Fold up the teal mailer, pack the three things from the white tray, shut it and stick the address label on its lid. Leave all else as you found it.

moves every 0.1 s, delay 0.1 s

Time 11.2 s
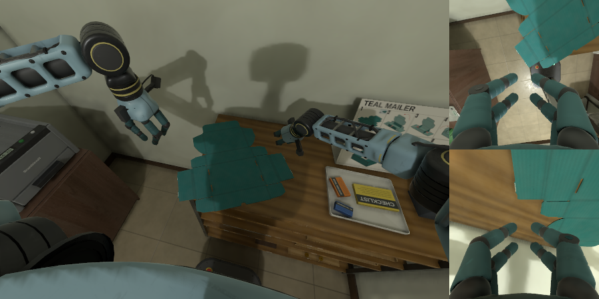C553 R564640373499588547402508483020t519482631i519518631m481518631r481482631e593562281 L450589331504600503590498457019t519518631i519483631m481483631r481517631e386541284

Re499502500 L500550518514547499500e494525495
L497554516517551501500e493525492
Re499502499 L494556513519555504500e492525488
L490556510520558507500e492521485
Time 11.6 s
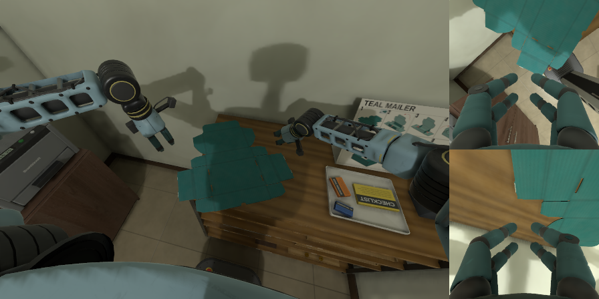C553 R564640373499588547402508483020t519482631i519518631m481518631r481482631e594562281 L450606338510599513556505417019t519518631i519483631m481483631r481518631e385549283

Re498502500 L486554505521560511500e492518483
L484551500521561514500e492513481
L483547495521561517500e493509481
L483542491520560518500e494505482
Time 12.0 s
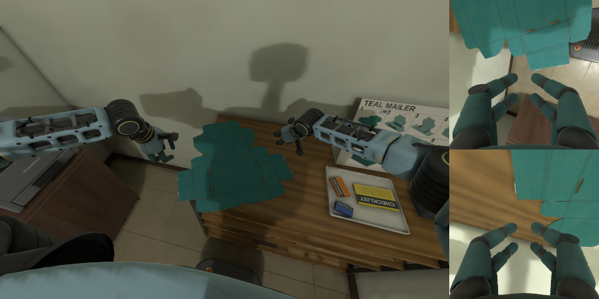C553 R564640372499588547402508483020t519482631i519518631m481518631r481482631e594563281 L446625341514595527489529405019t519518631i519483631m481482631r481518631e382555277

L485536487519558519500e495502483
L487531485517553519500
L489525484514547517500
L492520484512540515500
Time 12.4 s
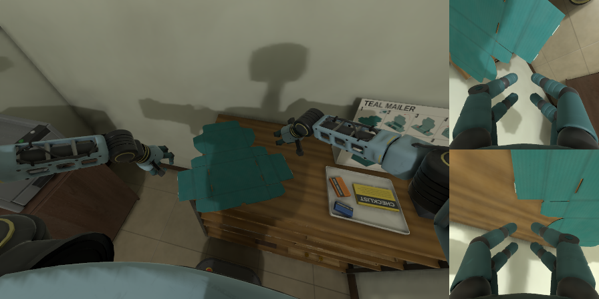C553 R564640373499588547402508483020t519482631i519518631m481518631r481482631e594563281 L441639338516591538426537443019t519518631i519483631m481482631r481518631e379556271

L494515486509533512500
L496510488506524509500
L498506493504514505500
L499503495502506503500
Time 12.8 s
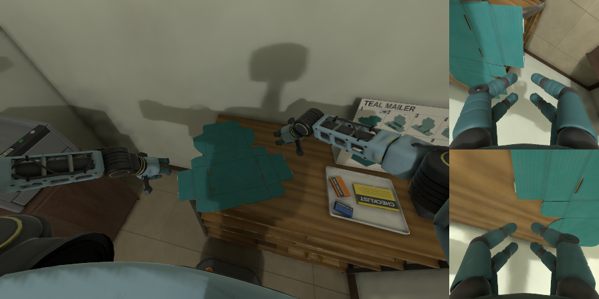C553 R564640373499588547402508483020t519482631i519518631m481518631r481482631e594563281 L438645334519589541405528484019t519518631i519483631m481482631r481518631e378556269

hold
hold
L501499499
hold
R500505501502499501500 L501505499
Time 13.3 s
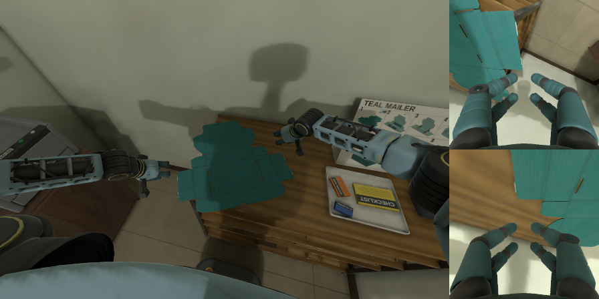C553 R564640373499588547402508483020t519482631i519518631m481518631r481482631e594563281 L438646333519589541404525489019t519518631i519483631m481482631r481518631e378555268

R498524509508499502500 L502522500
R496544517514499503500 L503541500
R494557522518500503500 L504552501
R494557520518500504500 L504553501499500499500
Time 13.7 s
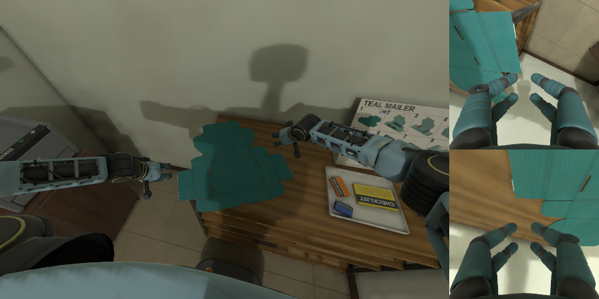C553 R563646376497585553402507483020t519482631i519518631m481518631r481482631e591568282 L438652333519589541404525489019t519518631i519483631m481482631r481518631e379558272

R495550511515500503500 L503546500
R496538501510500502500 L504535499
R495523492506500501500 L506520498
R496510487e504505496 L508508499
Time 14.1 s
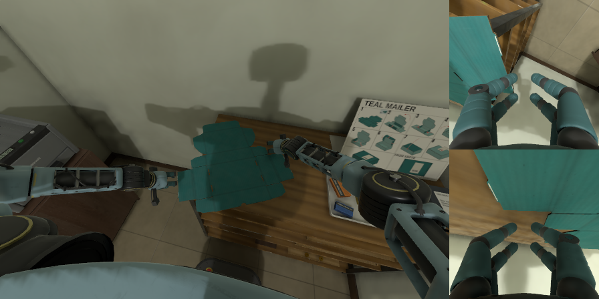C553 R561664381493574567402506483020t519482631i519518631m481518631r481482631e580582281 L439669333520589540404526489019t519518631i519483631m481482631r481518631e384567277

R500505482500502499500 L507501500501501501500
R505504479497503499500i500504501 L505499500500503501500
R508504476495505499500i500505502 L504499500500505500500
R511504472495506499500i500506502 L503499500500506500500
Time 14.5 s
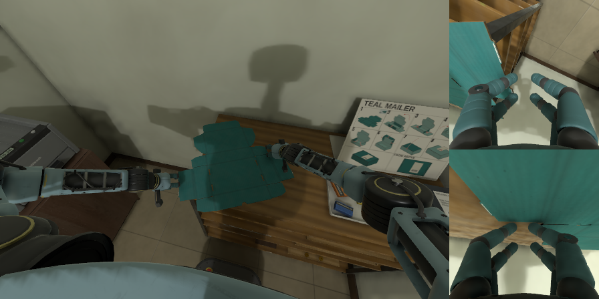C553 R560665378494573568401506485016t519482631i519514630m481518631r481482631e584583280 L442671334520589541404526490019t519518631i519483631m481482631r481518631e385569280

R512504468494507499500i500507502 L504499499500507500500i500499501
R514504464493507499500i500507502 L504499499500508500500i500498501
R514504461492508499500i500508502 L505499499500509500500
R515504459492509499500 L506499500501509500500i500497501
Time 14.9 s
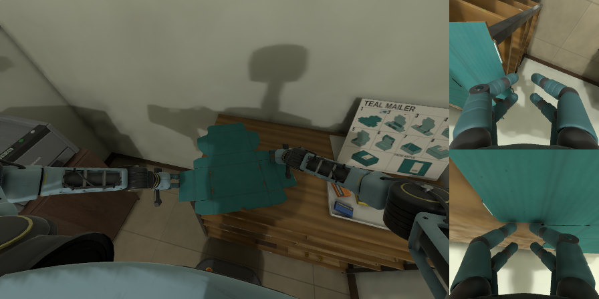C553 R564665368500577564400506492018t519482631i519516630m481518631r481482631e593581276 L442671334523589539403526498018t519518631i519484631m481482631r481518631e385569280

R515505457491509499500 L507499499501509500500
R515505456491510499500i500507503 L508499499500509500500i500496501
R514505455491510499500 L508499499500509500500
R514505455491510500500 L509499500500510500500i500495501
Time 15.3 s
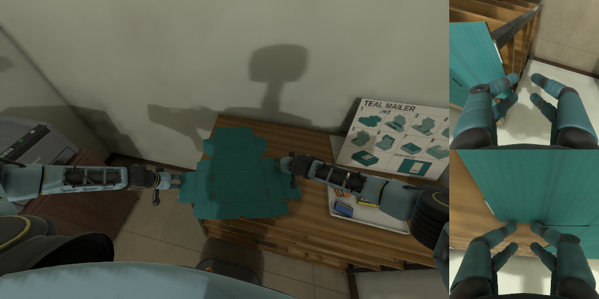C553 R569666355507582556400507502019t519482631i519517630m481518631r481482631e602580270 L444671334527589536404526509018t519518631i519484631m481482631r481518631e386569281

R513505455492509500500e517495484 L510500499500510500500
R512505456494509500500i500507502e516496484 L510500499500509500500
R511505457496509500500 L511500499500508500500i500494501
R510505459497508499500i500507502 L510499499500508500500
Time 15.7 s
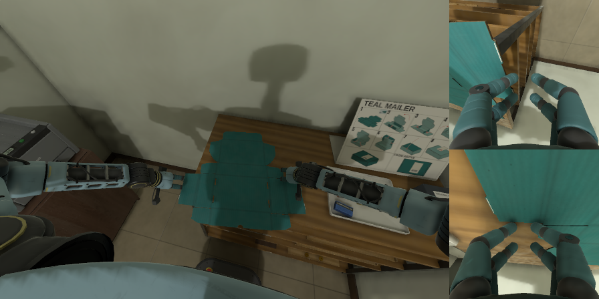C553 R573666341512587548401507513020t519482631i519518631m481518631r481482631e608578264 L447671334532589533406526520018t519518631i519483631m481482631r481518631e387569282

R509505462498508499500 L510499499500507500500i500494502
R508505466499507499500 L509499498500507501500
R507505471499506500500 L509499498500506501500
R506503477499504500500 L507496499
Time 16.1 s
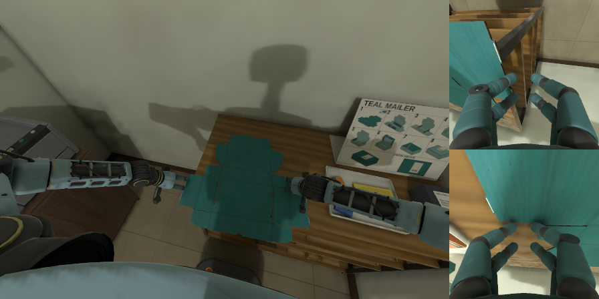C553 R576666328517587546403507522020t519482631i519518631m481518631r481482631e613577257 L450671334534589530408526528020t519518631i519482631m481482631r481518631e388569284

R508494489 L503485499500502500500
R502488498498501500500t500493500i500515502m500508500r500492500 L501475499
R482487503493500502500i500516501 L507475495501499503500
R458491502488500504500t500494500i500505499 L514481492501498505500i500501499e501495503
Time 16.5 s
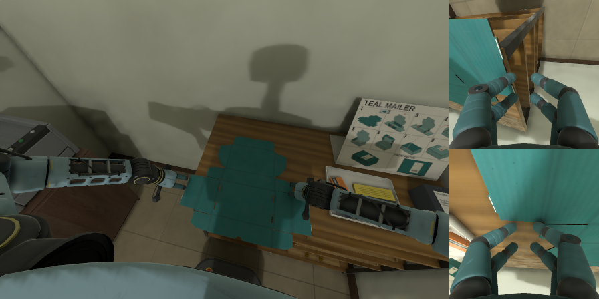C553 R578664324518588544404507526027t519480631i519524633m481519631r481481631e615576254 L451667334535589528409526532023t519518631i519479632m481482631r481518631e386567283

R442496500485500506500i500497498 L520486490501498507500i500503499
R436498500484499507500 L522488491501497507500i500504499
R436499499483499507500i500496499e465507536 L523488490501497507500
R436499498483499507500e462507534 L523488489501497507500
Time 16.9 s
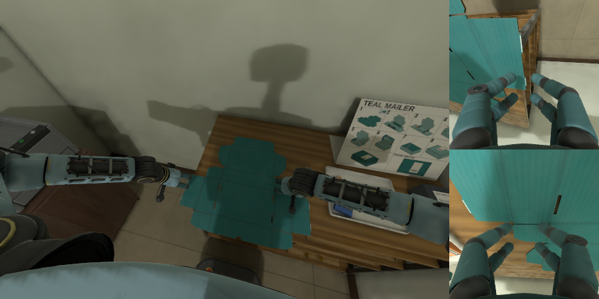C553 R562663324513594530403505525037t519475631i519528631m481526631r481474631e608578264 L457661331528591530407519530022t519518631i519480632m481482631r481518631e387566285

R437499498483499507500e459507532 L523487489501497507500
R439501498484499508500e457510527 L523487489501497507500
R446508498486499507500 L523488489501497507500
R457515499489500506500 L524488489501497507500
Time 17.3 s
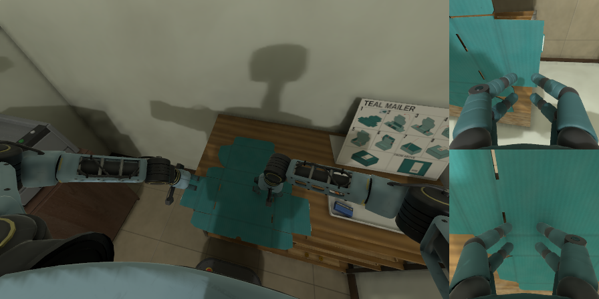C553 R540663323505599510403502523036t519474631i519526631m481526631r481474631e594580275 L464657328519593532404511527020t519518631i519482631m481482631r481518631e391568289

R475521499 L524488489501497508500
R489521499 L522489489501498507500
R499515498 L515492492
Rr500501500
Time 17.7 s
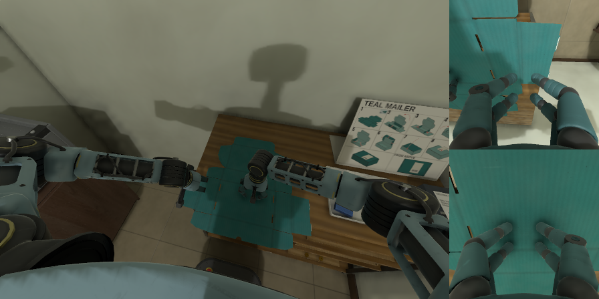C553 R528668323500600500403500523035t519474631i519526631m481525631r481473631e584585278 L472653325510594533403502523020t519518631i519482631m481482631r481518631e397572295

Rr500502500
hold
Rt500502500i500496500m500495499r500505499
Rt500506499i500491498m500490498r500511498
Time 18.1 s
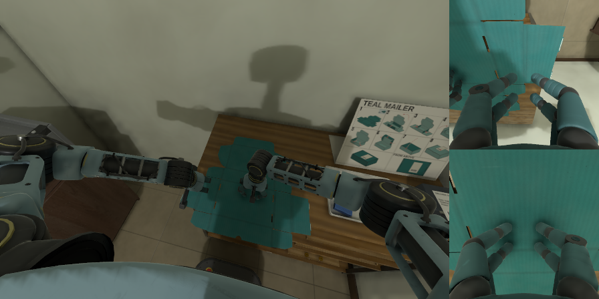C553 R528668324500600501403500523035t519474631i519525630m481525631r481473631e583585279 L474652325508594533403501523020t519518631i519482631m481482631r481518631e399572297

Rt500510498i500485496m500484496r500517496
Rt500511498i500484496m500485496r500516496 L501500501
Ri500488498m500493498r500509498
Rt500498502i500510503m500513503r500489503 L500500501
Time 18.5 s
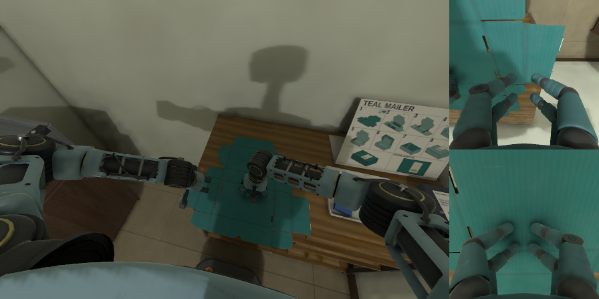C553 R528668324501600500403501523022t518477629i519515628m481512628r481486628e583585279 L473652325508594533403501523020t519518631i519482631m481482631r481518631e399572297

Rt500496503i500514504r500486504
Rt500495503m500515503r500487503
Rt500496503i500512503m500513503r500489503
Ri500511503m500511503r500490502
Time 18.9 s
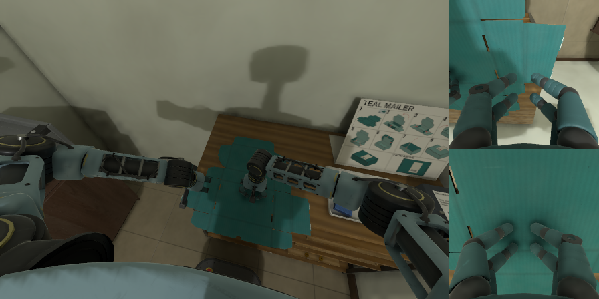C553 R528668324501600500403501523027t518475630i519519629m481519629r481481630e583585279 L474652325509594533403501523020t519518631i519482631m481482631r481518631e399572297

Ri500511503m500510503r500491502 L504502484503500499500
R502510498501500501500i500511502m500509502r500491501 L509505462508500498500
Ri500511502m500510502 L514507443511500496500
Ri500511502 L517508436513500495500e511530494
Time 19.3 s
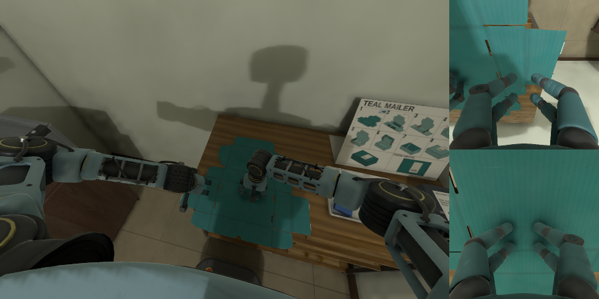C553 R528668324501600500403501523031t518475631i519523630m481524631r481475631e583585279 L474653320509593536403500523020t519518631i519482631m481482631r481518631e399574297

Ri500511502 L521511437512500494500
Rt501497502m500509502r500497501 L524514439511501495500
Rm500509502r500498501 L528517441509501496500
Rt501496502r500499501 L529519442508501496500
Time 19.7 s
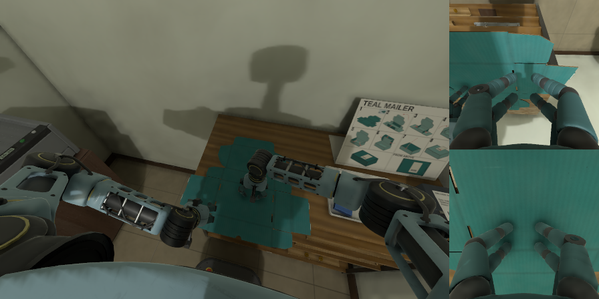C553 R528668324500600500403500522034t518475631i519525631m481525631r481471631e583585279 L481657300514586549403502524020t519518631i519482631m481482631r481518631e405586295

Rr500501500 L530521443508500496500e546549482
Rr500502500 L530522444508500497500
Rt500496501i500507501 L527529453506500498500
Ri500506501m500507501r500503500 L524537466504500498500
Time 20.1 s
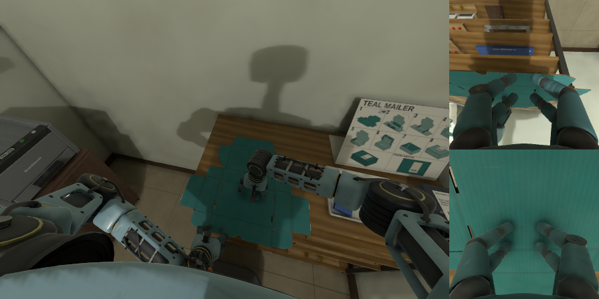C553 R528668324500600500403500522036t519475632i519528631m481526631r481470632e583585279 L491664280518580558403504525020t519518631i519482631m481482631r481518631e420603289

Rt500495501r500504500 L518544484
Ri500505501r500504500 L514546499501501499500
Ri500504501m500506501r500505500 L510535515e512502500
Rt500494501m500505501 L509518527
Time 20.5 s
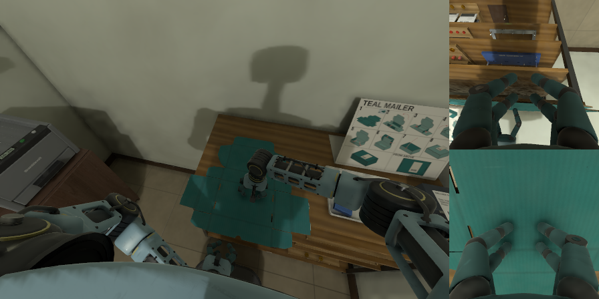C553 R528668324500600500403500523036t519476631i519528631m481528631r481471632e583585280 L499677272519576562403504525020t519518631i519482631m481482631r481518631e430612281

Rm500504501r500506499 L506498527498500500500
Ri500503501r500507499 L504484519496500500500
Rm500503501r500508499 L502475509495500501500
Rt500494501i500503501r500507499 L501470506494500501500
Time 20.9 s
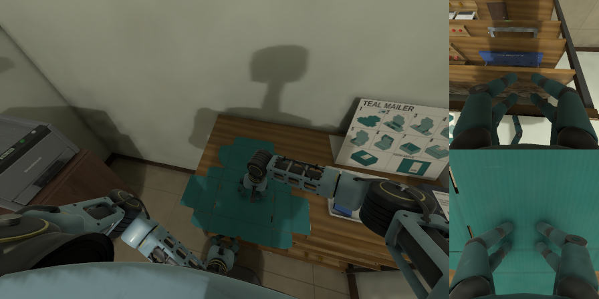C553 R528668324500600501403500523036t519475631i519527631m481527631r481472631e583585279 L501680279519577561403504525020t519518631i519482631m481482631r481518631e431610284

Ri500503501r500502500 L501468508494500502500
Ri500503501r500498500 L502467512494500502500e493487516
Ri500503501m500504501r500497500 L504469516493500502500m500500501r500501501
Rm500503501r500497500 L505471521493500502500
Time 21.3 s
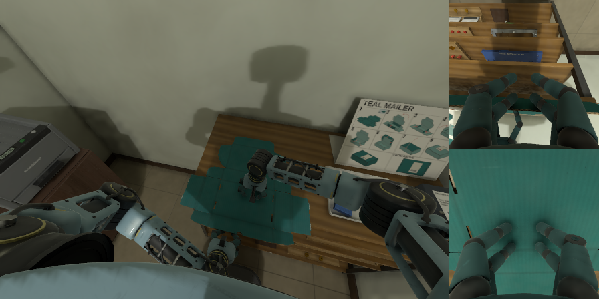C553 R528668324500600500403500523036t519474631i519526631m481526631r481478631e583585279 L502670281518582555403504525020t519518631i519482631m481482631r481518631e428607288

L506476526492500502500
Ri500503501 L507481529492500502500
Rt500496501 L508487532491500502500
L509493535491500502500
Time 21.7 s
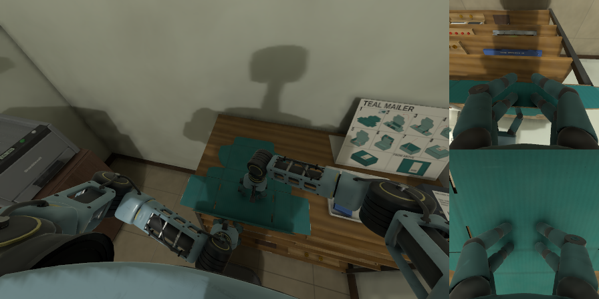C553 R528668324500600500403500523036t519474631i519526631m481526631r481475631e583585279 L503662288516587546403505525020t519518631i519482631m481482632r481519632e426602294

Ri500502501 L508500536491500503500m500500499r500499499
L508507534491500503500
Rm500503500 L500503514496500503500
Rt500497501 L488495485502499503500e498501499
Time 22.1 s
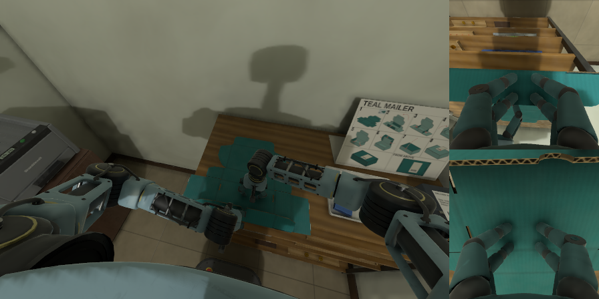C553 R528668324500600500403500523036t519474631i519526631m481526631r481475631e583585279 L506661299513592536403505523020t519518631i519482631m481482631r481518631e426598298

L472495464508498502500e489506491
L461504458511498501500r500502501e481508485
Rm500502501r500499501 L453513468511499499500e470503482
L448517482511500498500e462494483
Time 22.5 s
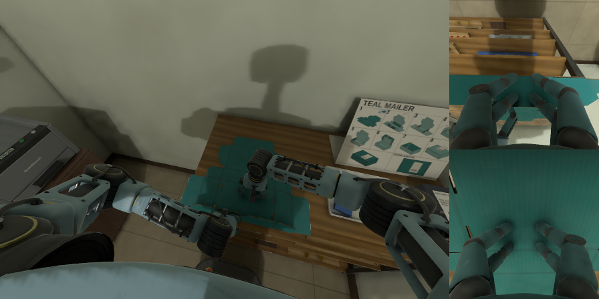C553 R528668324500600500403500523036t519474631i519526631m481527631r481475631e583585279 L499660291511590542403501522020t519518631i519482631m481482631r481517630e423599296

Rt500498501 L444517498509500498500
Rm500501501 L441516510508500499500
L443514519507500499500
L447512525506499499500
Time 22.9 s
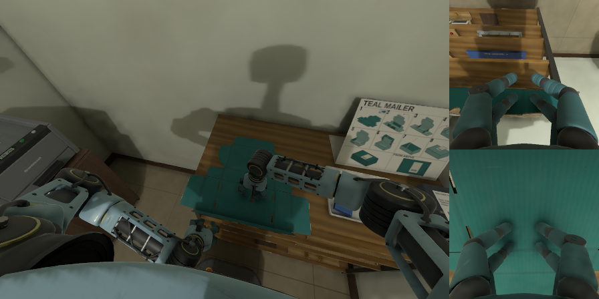C553 R528668324500600500403500523036t519474631i519526631m481526631r481475631e583585279 L480666288513584552403501522020t519518631i519482631m481482631r481518631e408594290

Ri500502501 L464508530
L485504534500500500500e488480503
Rt501499501i500502501 L505497537495500502500e501484514
Rm500501500 L517490537489500504500
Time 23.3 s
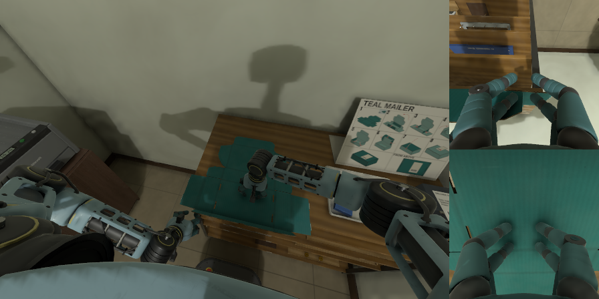C553 R528668324500600501403500523036t519473631i519526631m481526631r481474631e584585279 L466669298513582556402501522020t519518631i519482631m481482631r481518631e397585287

L523482534483500505500
Rt500500501 L526478530480500505500
L529479527478500505500
L532485527477500505500
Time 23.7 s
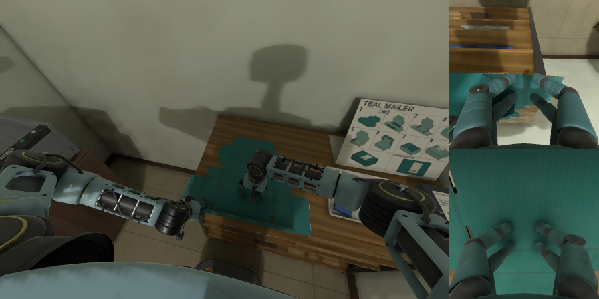C553 R528668324500600500403500522036t519473631i519526631m481526631r481475631e583585279 L472665309509590542402500522020t519518631i519482631m481482631r481518631e400580294

Rr500499500 L536491525477501505500m500499501
Rt500500501m500500501 L538496523477501505500
L540499513479500505500
Rt500501501 L541502502482500504500i500498500
